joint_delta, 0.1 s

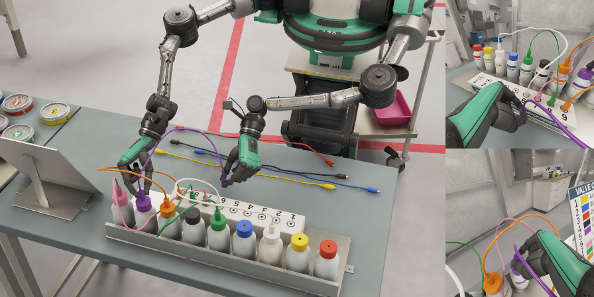R joints 79 49 -87 66 46 -36 105, 723 -340 165, 51 41 -75, 64 -77 1, 0, tips 17 37 124, 16 60 125, 6 45 63, -10 43 56, -22 42 51. L joints 70 -5 -95 70 15 -74 144, 547 -181 87, 41 -49 -77, -77 -63 -1, 3, tips 15 -34 124, 16 -58 126, 6 -44 65, -10 -43 57, -22 -42 52. Torso joints 334. Base. Camera 1526 182 1072, -72 -27 -64, -33 94 -3

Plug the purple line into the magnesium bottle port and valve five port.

R489489498484496508502499t501527488i506471486m500500500r500500500l501500501 L500498501495501503498497t501492498i501507498m500500500r499500500l500500500 B500500500
